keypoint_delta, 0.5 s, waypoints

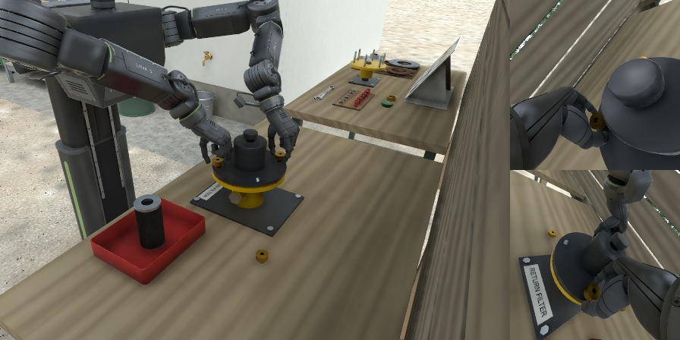R -77 436 774, -2 100 -1, 100 2 1, 18, tips 13 18 104, 13 61 105, 6 37 58, -8 34 51, -18 35 46. L 81 438 816, -1 100 2, -68 -2 74, 19, tips 12 -18 104, 13 -62 105, 6 -37 59, -8 -34 52, -18 -33 47. Base. Camera 572, 2 51 86, 100 -4 0

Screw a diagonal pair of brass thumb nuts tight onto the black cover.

R500499498520501481487500521t500508499i501495499m499500504r500500504l501498504 L499498501497500469509499522t501493500i501504500m499500504r500501503l501501503 B500500500
